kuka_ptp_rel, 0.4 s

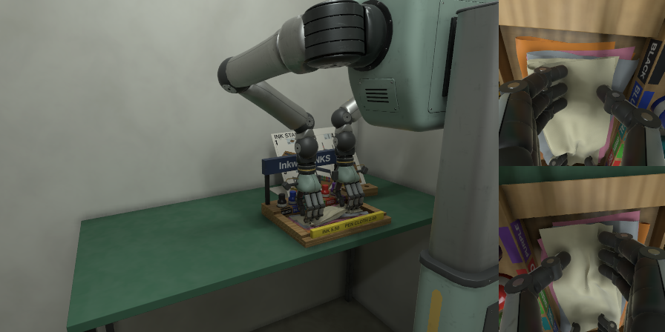R joints 82 22 -122 104 -59 -9 -11, 388 -107 42, -11 0 -99, -99 -1 11, 33, tips 0 -23 143, 23 28 146, 0 28 146, -23 28 146. L joints 83 15 -123 104 -57 -11 -4, 384 67 42, -6 1 -100, 100 -1 -6, 35, tips 0 27 145, 23 -25 147, 0 -26 147, -23 -26 146. Torso joints 850. Base. Camera -445 653 490, 88 -40 -26, -42 -91 -3

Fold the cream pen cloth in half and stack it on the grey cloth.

R: PTP_REL {A1 -0.36, A2 -0.12, A3 -0.12, A4 -0.34, A5 0.22, A6 -0.20, A7 -0.20}
R: GRIP(24.5)
R: SET_thumb({thumb_x 0.0, thumb_y -2.8, thumb_z 1.7})
R: SET_index({index_x 0.0, index_y -0.9, index_z -0.1})
R: SET_ring({ring_x 0.0, ring_y -0.9, ring_z -0.1})
L: PTP_REL {A1 -0.50, A2 -0.18, A3 -0.20, A4 -0.55, A5 0.31, A6 -0.24, A7 -0.32}
L: GRIP(35.5)
